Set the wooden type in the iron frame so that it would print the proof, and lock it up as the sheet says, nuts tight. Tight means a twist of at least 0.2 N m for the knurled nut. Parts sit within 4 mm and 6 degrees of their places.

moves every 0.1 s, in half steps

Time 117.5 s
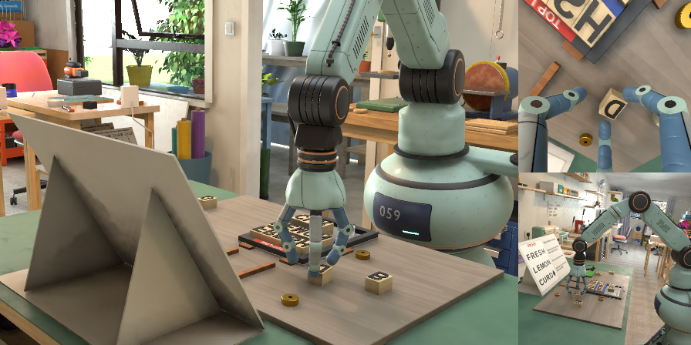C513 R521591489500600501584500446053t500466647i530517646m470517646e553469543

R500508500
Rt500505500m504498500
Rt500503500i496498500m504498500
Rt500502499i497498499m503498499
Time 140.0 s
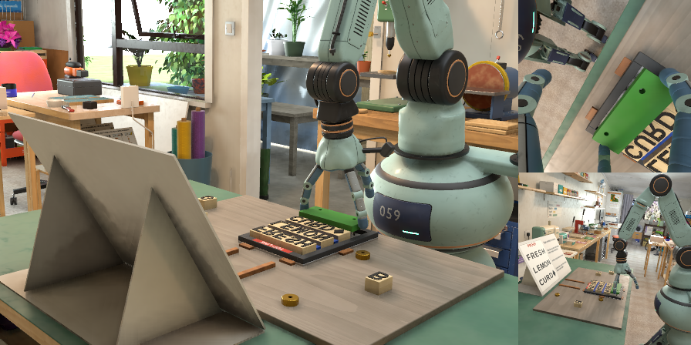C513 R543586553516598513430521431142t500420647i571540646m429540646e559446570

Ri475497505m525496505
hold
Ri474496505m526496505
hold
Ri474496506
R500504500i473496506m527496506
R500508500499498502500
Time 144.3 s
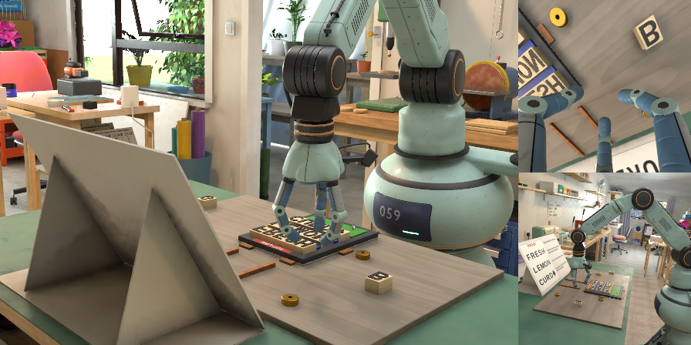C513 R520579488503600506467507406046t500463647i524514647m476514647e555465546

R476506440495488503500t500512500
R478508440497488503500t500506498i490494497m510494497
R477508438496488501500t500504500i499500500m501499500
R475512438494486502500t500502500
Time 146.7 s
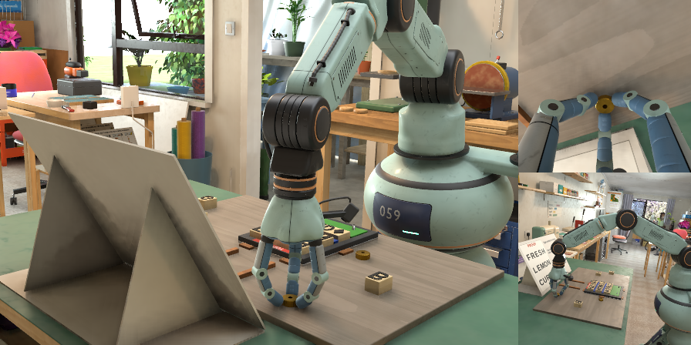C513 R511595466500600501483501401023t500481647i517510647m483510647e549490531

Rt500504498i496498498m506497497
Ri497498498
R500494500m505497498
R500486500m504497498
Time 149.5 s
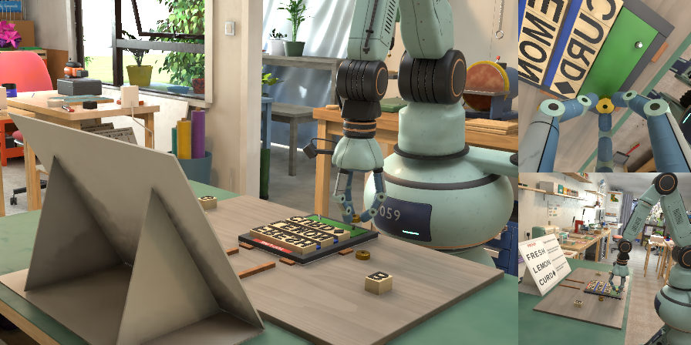C513 R545587541500600501573499569020t500482646i516509646m485510646e565444569

R498506501t500505498i495497498m505496498
R500508500t500504498i496498498m504496498
R500510500
R500510500
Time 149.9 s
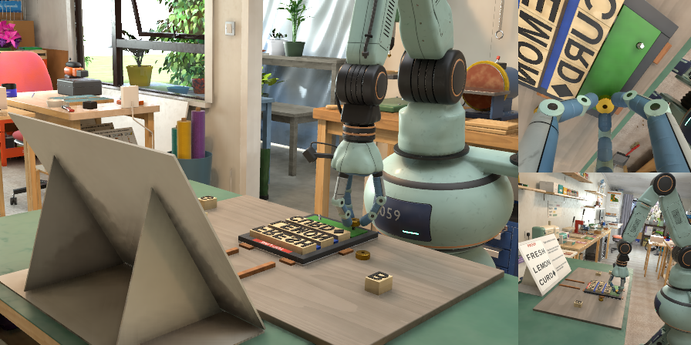C513 R545589541500600501573499569021t500482646i516509646m484509646e564445568

R500508500
R500506500
R500504500500504500500t500505498
R500502500500544500500i496497498m506496497
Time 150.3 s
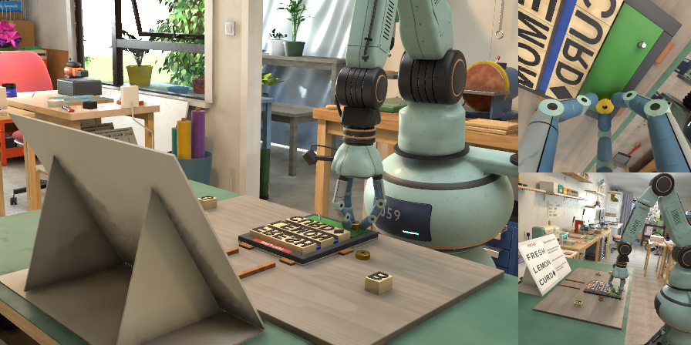C513 R545590540500600501577499564021t500482646i516509646m484509646e563446567

R501502502500592500500i495497498
R501502502500614500500t500506498m506495497
R500500500500616500500i494498498m507494497
R500500500500616500500
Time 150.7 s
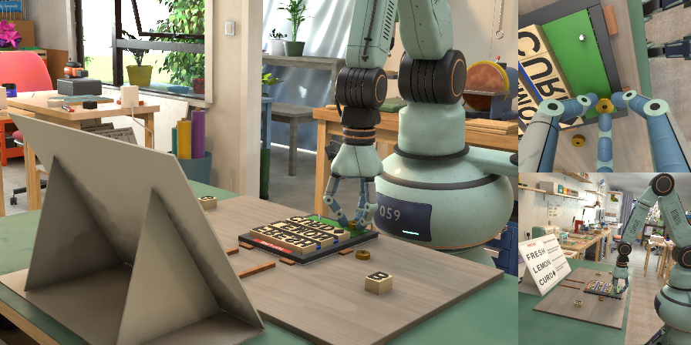C513 R545590540500600501600500496020t500482646i516508646m485510646e563446567

R500502500500616500500
R500502500500616500500i493497497
R500502500500618500500
R500502500500618500500
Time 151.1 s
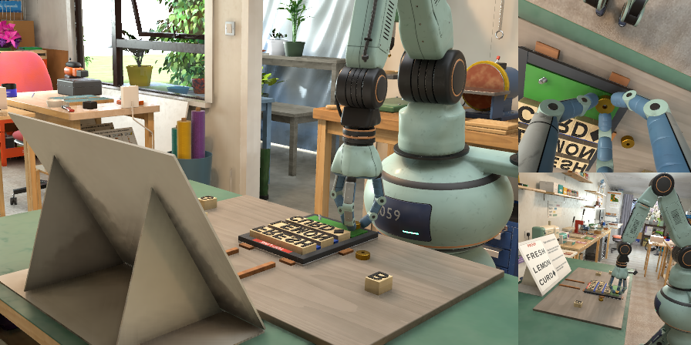C513 R545590540500600501560501420020t500482646i516509646m485509646e563446566

R500502500500618500500
R500502500500616500500
R500502500500620500500
R500502500500616500500i493498497m506493496
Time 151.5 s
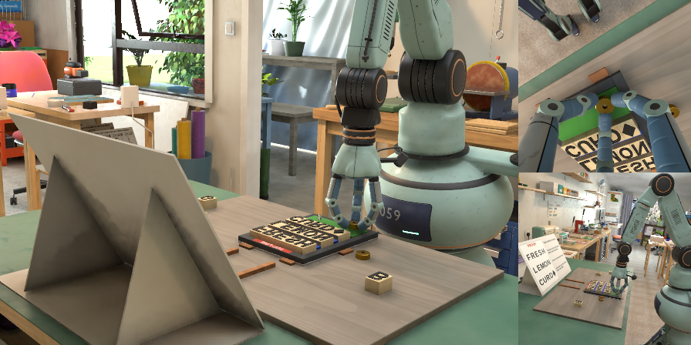C513 R545590541500600501474501404020t500482646i516509646m485509646e563446566

R500500500500616500500
R500500500498616501500
R500502500498616501500
R498502501500618500500
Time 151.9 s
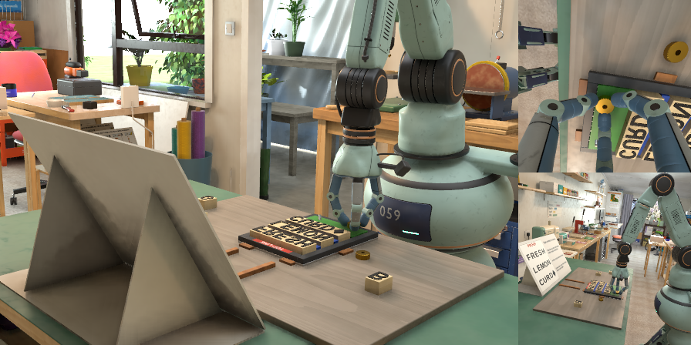C513 R545590541500600501408500460020t500482646i516509646m485509646e563446566

R498502501500618500500
R500500500500618500500
R500500500500620500500
R500502500500616500500
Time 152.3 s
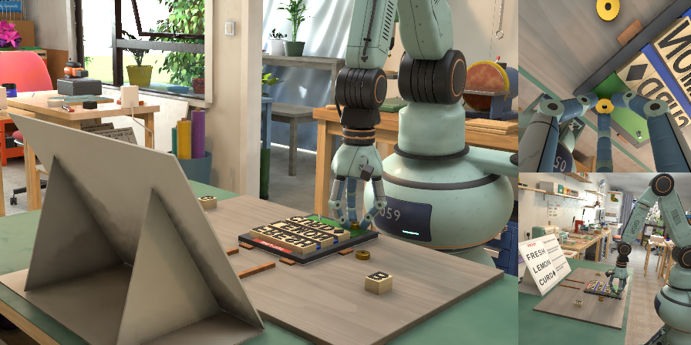C513 R545590541501600501417500556020t500482646i516509646m485508646e563446566

R500502500500616500500
R498500501501618502500
R498500501501616502500t500507497i495497498
R500502500500616500500
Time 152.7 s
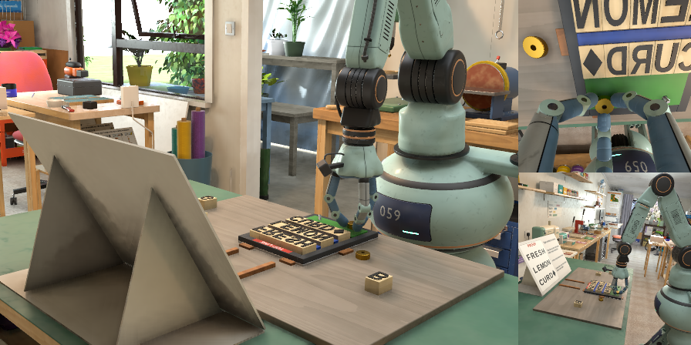C513 R545590540500600501493499600020t500482646i516509646m484508646e563446566

R500502500500610500500
R500500500500572500500
R500500500500526500500
hold
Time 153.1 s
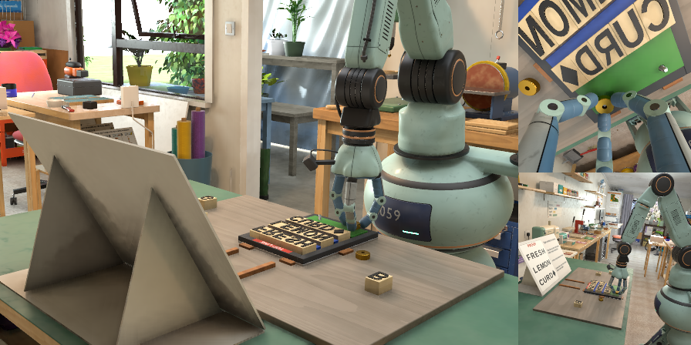C513 R545590540501600501535499594020t500482646i516509646m484508646e563446566

hold
R498500501500502500500t500504499i497499499m504497499
R498500501500496500500t500501500i499500500m501500500
R500500500500454500500t500498500i502501500m498501500
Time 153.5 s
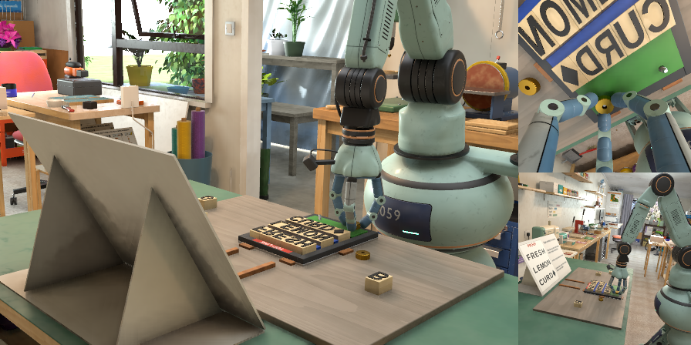C513 R545590540501600501534499594021t500481647i516509646m484509647e563446566

R500502500500406500500t500497500i503501500m497501500
R500502500500386500500
R500502500500384500500t500498500m499501500
R500500500500384500500t500498500i501501500
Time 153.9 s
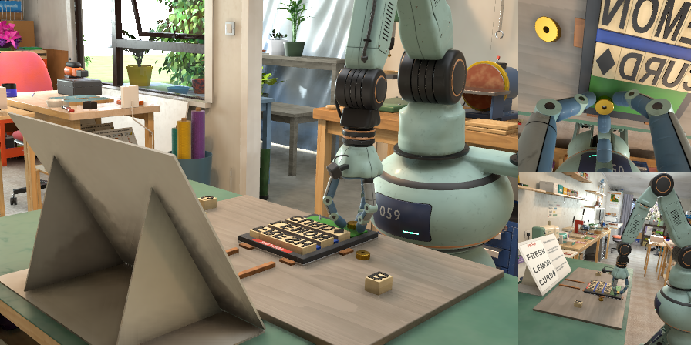C513 R545590540500600501448499586027t500478647i519510646m481510647e563446566

R500500500500382500500m499501500
R500500500500380500500m499501500
R500500500500380500500i501501501
R500500500500382500500
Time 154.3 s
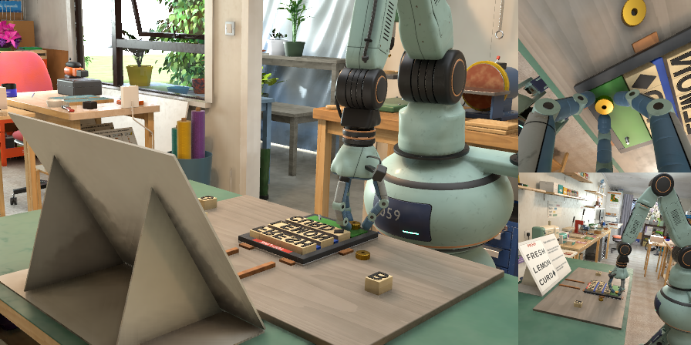C513 R545590540500600501401500512029t500477647i520511646m480511647e563446566

R500500500500382500500
R500500500500382500500
R500500500500384500500
R500500500502382499500
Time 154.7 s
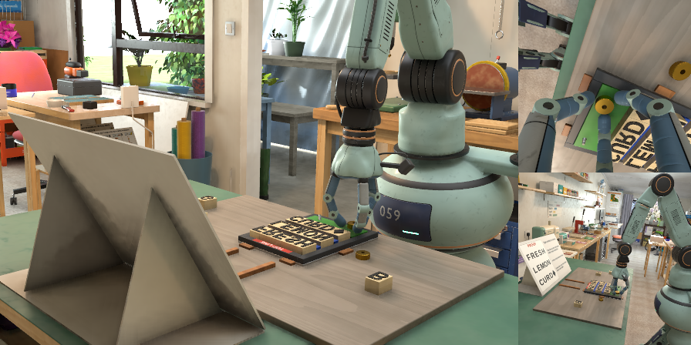C513 R545590540500600501421500438030t500477647i520511647m480511647e563446566

R500500500502384499500
R500500500500380500500
R500500500500384500500
R500500500500382500500
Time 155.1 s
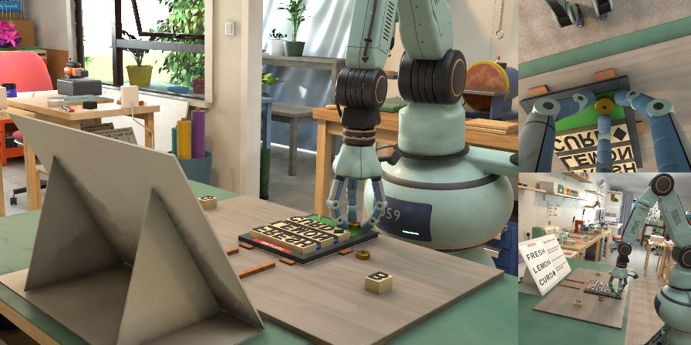C513 R545590540500600501510501400030t500477647i520511647m480511647e563446566

R500500500500384500500
R500500500502382499500
R500500500502384499500
R500500500500384500500
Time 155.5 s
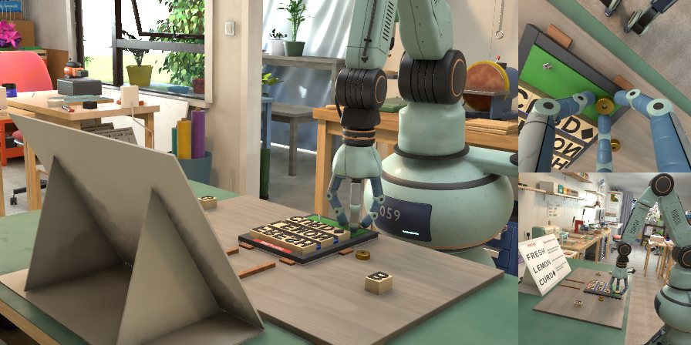C513 R545590540500600501584500446030t500477647i520511647m480511647e563446566

R500500500500382500500
R500500500500382500500
R500500500500382500500t500505500i495497500m504498500
R500500500500384500500
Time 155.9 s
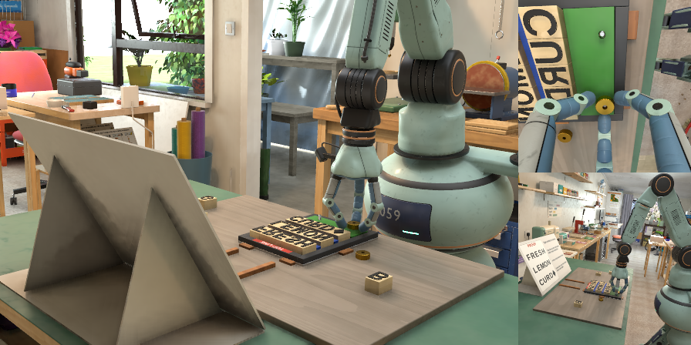C513 R545590540500600501595499531026t500479647i518510647m482510647e563446566

R500500500500390500500t500505500i495497500m504498500
R500500500500430500500t500502499i497499499m502499499
Rt500504497i494496496m505497497
Rt500507497i491494495m508496496
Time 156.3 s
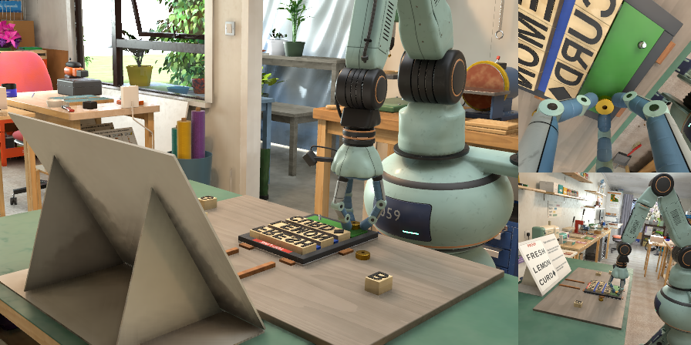C513 R545590540500600501574499567022t500481646i516510647m483509646e563446566

R500500500500500500500i492493495
Rt500504499i496495498m505498499
R500498500500508500500m504498498
R500500500500550500500
R501500502500594500500i495495497
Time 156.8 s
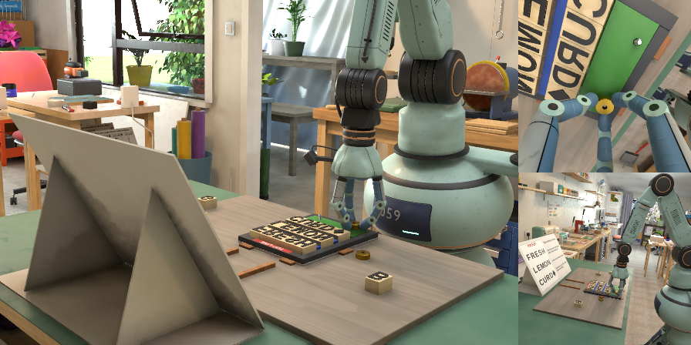C513 R545590540500600501578499562021t500482646i516509647m484509646e563446566

R501500502500614500500
R500500500500616500500t500505498i493496497m505496498
R500500500500616500500t500506497i492495496m506496497
R500500500500618500500
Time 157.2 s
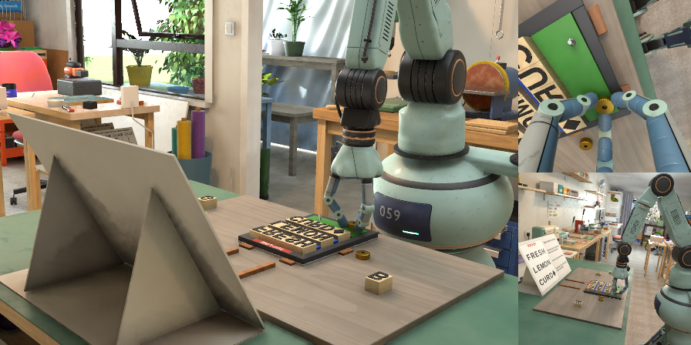C513 R545590540500600501596500470020t500482646i516509647m485509646e563446566

R500500500500614500500m506495497
R500498500500614500500
R500498500500616500500m505495497
R501500502500618500500
